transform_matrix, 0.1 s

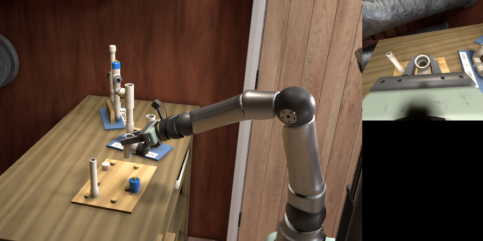R 621 -115 170, 91 -12 -40, -13 -99 -1, 34. Base. Camera 296 1071 783, 11 -91 -40, -99 -14 4
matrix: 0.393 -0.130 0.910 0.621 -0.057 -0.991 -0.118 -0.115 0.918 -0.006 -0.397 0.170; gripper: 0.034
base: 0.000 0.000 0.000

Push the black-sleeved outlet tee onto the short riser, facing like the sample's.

matrix: 0.417 -0.165 0.894 0.617 -0.078 -0.986 -0.146 -0.167 0.906 -0.009 -0.424 0.189; gripper: 0.024
